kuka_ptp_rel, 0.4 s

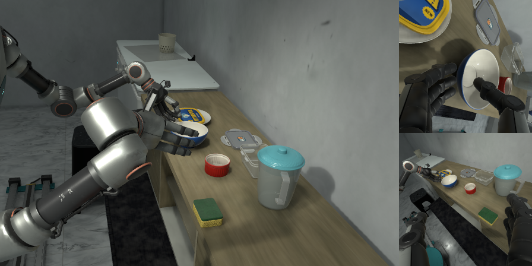R joints 15 56 21 100 -76 82 -121, 525 -414 328, 57 70 -43, 72 -68 -15, 126, tips 0 -75 145, 23 74 147, 0 74 147, -23 74 147. L joints 34 17 -9 88 -143 77 -46, 719 187 91, 61 -36 -71, 32 -71 63, 28, tips 0 22 144, 23 -23 146, 0 -23 146, -23 -23 146. Torso joints 698. Base. Camera 340 -1205 717, 30 85 -43, 95 -30 7

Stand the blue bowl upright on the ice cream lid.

R: PTP_REL {A1 -0.02, A2 0.00, A3 0.02, A4 0.05, A5 -0.01, A6 -0.01, A7 0.03}
L: PTP_REL {A1 -1.60, A2 -1.84, A3 -0.50, A4 -3.33, A5 -1.29, A6 -4.19, A7 -2.02}
L: GRIP(19.6)
L: SET_thumb({thumb_x 0.0, thumb_y -5.5, thumb_z 0.2})
L: SET_index({index_x 0.0, index_y 5.9, index_z 0.0})
L: SET_middle({middle_x 0.0, middle_y 5.9, middle_z 0.0})
L: SET_ring({ring_x 0.0, ring_y 5.9, ring_z 0.0})
